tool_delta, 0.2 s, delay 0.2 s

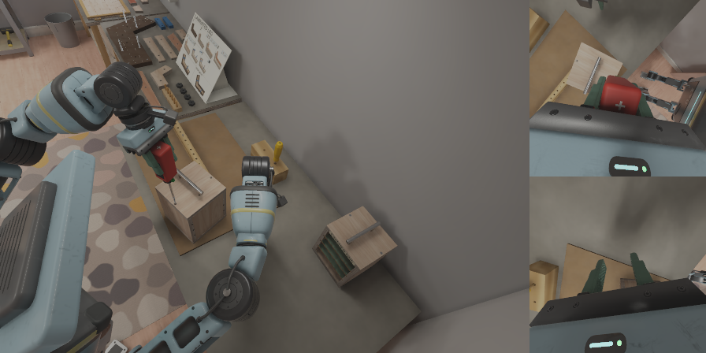R 64 764 433, 12 99 -6, -41 -1 -91, 44. L -190 546 435, 29 94 -15, -47 0 -88, 42. Base. Camera 944, 9 79 60, 99 -11 0

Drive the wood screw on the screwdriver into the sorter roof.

R500500500500500500500 L498500503500500500490 B500500500
